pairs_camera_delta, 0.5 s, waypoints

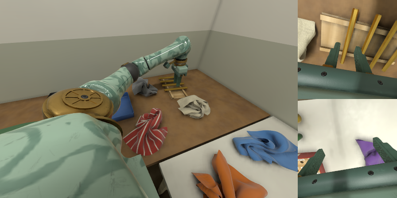R 309 391 -89, 0 74 67, -47 -60 65, 110. L 175 -103 625, 6 74 67, -18 -66 73, 32. Base. Head 62 42. Camera 412, 0 -74 -67

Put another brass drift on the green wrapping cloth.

R: position x=+0 y=+0 z=+0 | L: position x=+3 y=+17 z=+18 rotation rx=+0.5 ry=+0.2 rz=-0.3 | base forward=+0 left=+0 turn_left=+0.0 | head pan=-0.1 tilt=+0.0
